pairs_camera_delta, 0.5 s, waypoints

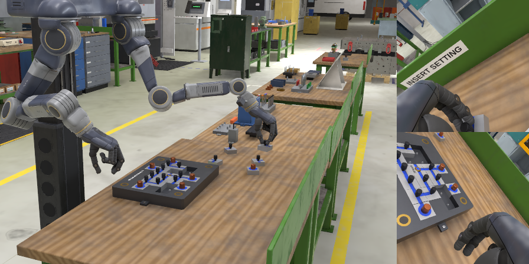R -281 113 1446, -2 96 28, 99 -3 15, 29, tips 15 25 124, 24 69 126, 6 69 125, -10 40 66, -21 39 59. L 260 34 1856, 1 96 27, -97 -5 22, 5, tips 15 -37 124, 24 -57 126, 6 -57 125, -10 -41 57, -22 -41 52. Base. Camera 640, 2 -96 -27

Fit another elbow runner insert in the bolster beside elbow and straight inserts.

R: grip=+1 thumb thumb_x=+0 thumb_y=+0 thumb_z=+0 index index_x=+0 index_y=+0 index_z=+0 middle middle_x=+0 middle_y=+0 middle_z=+0 ring ring_x=+0 ring_y=+0 ring_z=+0 little little_x=+0 little_y=+0 little_z=+0 | L: position x=-136 y=+14 z=-64 rotation rx=-2.3 ry=+28.0 rz=+6.2 grip=-5 thumb thumb_x=+1 thumb_y=-10 thumb_z=-3 index index_x=-1 index_y=+6 index_z=-2 middle middle_x=+0 middle_y=+3 middle_z=-1 ring ring_x=+0 ring_y=-1 ring_z=-1 little little_x=+0 little_y=+0 little_z=-1 | base forward=+0 left=+0 turn_left=+0.0
